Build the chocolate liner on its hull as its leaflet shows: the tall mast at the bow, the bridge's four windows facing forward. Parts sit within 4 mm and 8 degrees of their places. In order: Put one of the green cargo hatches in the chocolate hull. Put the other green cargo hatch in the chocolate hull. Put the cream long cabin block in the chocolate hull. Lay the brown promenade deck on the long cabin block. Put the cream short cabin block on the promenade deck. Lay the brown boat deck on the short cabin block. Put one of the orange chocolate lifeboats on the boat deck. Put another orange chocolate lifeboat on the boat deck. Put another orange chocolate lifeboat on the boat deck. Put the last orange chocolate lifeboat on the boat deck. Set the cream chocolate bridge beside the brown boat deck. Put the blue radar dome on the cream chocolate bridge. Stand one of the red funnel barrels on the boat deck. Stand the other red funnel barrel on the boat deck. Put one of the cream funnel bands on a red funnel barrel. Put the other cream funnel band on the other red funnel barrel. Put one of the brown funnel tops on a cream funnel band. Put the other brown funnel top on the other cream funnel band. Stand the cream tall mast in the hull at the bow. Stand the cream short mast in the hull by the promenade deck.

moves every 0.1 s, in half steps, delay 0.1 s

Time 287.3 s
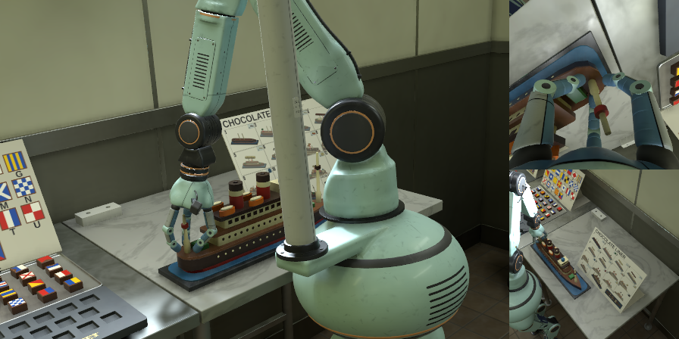C517 R457629548481598496407484534030t500477646i520512646m480511646e499486548

R500496500
R500492500
R500486500
R500474500
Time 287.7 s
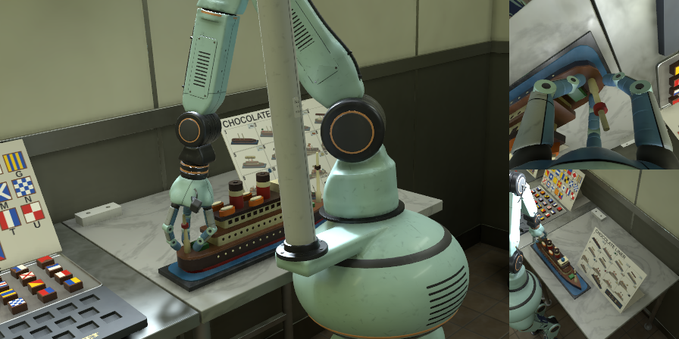C517 R457628548481598496407484534030t500477646i520512646m480511646e500485548

R500462500
R500450500
R500438500
R500424500
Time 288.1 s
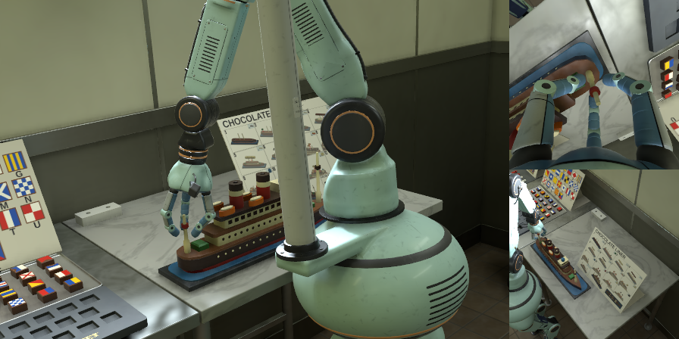C517 R457617548481598497407483534030t500477646i520512646m480511646e512479545

R500414498
R499414498500500490500
R496416499502500482500
R496422501503500480500
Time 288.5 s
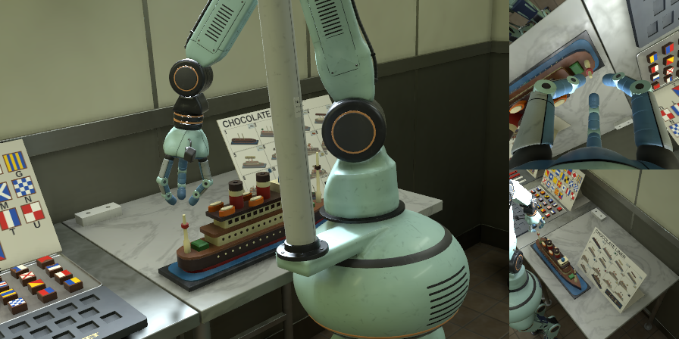C517 R457600547485599497407487534030t500477646i520511646m480511646e525475542

R498432500503500480500
R498444500504498482500
R496454499503500488500
R498464500500500492500
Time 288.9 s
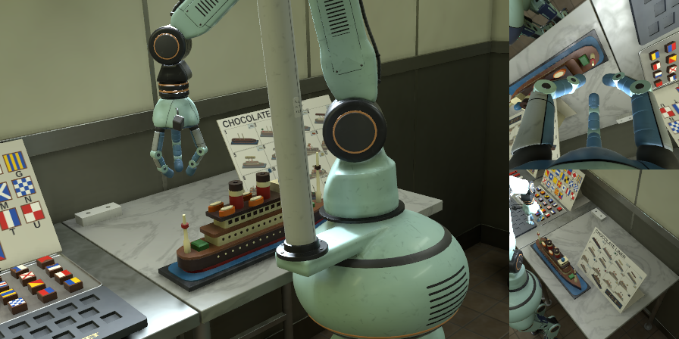C517 R457584548499600500406499534030t500477646i520512646m480511646e531474541

R500474500
R500486500
hold
hold
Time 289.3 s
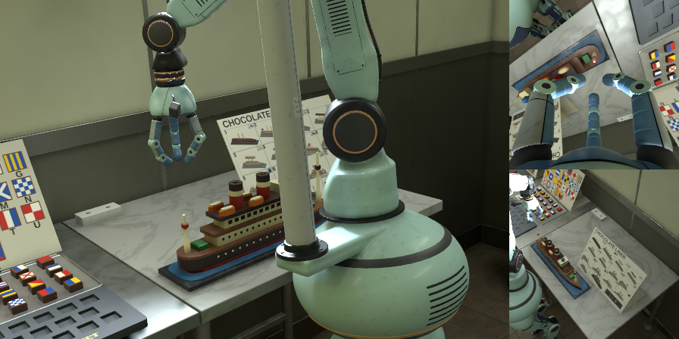C517 R457580548501600500406501534030t500477646i520512646m480511646e532474540

hold
hold
hold
hold
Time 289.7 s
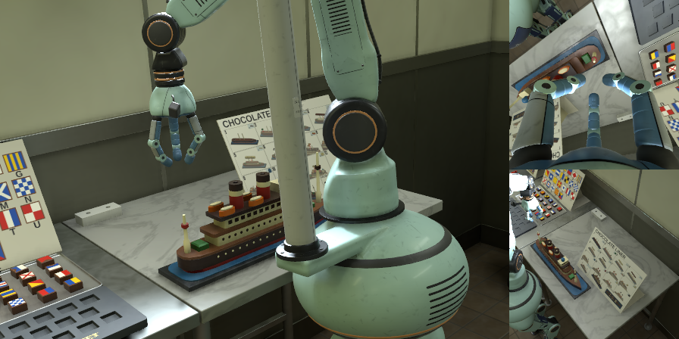C517 R457581548501600500406501534030t500477646i520512646m480511646e532474541

hold
hold
hold
hold
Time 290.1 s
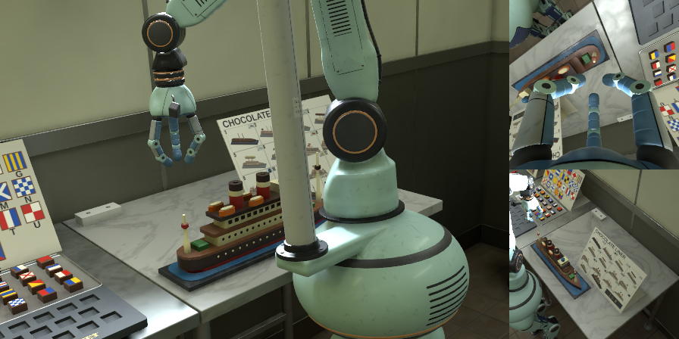C517 R457581548501600500406501534030t500477646i520512646m480511646e532474541

done
